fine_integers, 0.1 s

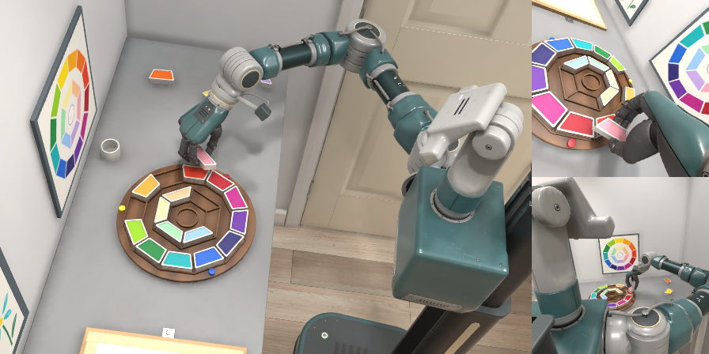R 543 -157 72, 0 0 -100, 64 77 0, 20, tips 15 28 124, 24 63 125, 6 63 125, -10 42 56, -22 41 51. Base. Camera 359 693 1181, 2 -60 -80, -98 -19 11
54308,-15712,7159,-10648,-29524,-14,1977,1489,2786,12394,2390,6258,12487,614,6269,12493,-998,4182,5617,-2169,4136,5128,0,0,0

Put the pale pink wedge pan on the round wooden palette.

52918,-9813,6801,-7766,-30396,-17,530,1623,4459,11902,2271,5516,12256,572,5465,12189,-1008,4199,5575,-2096,4060,5215,14,17,0
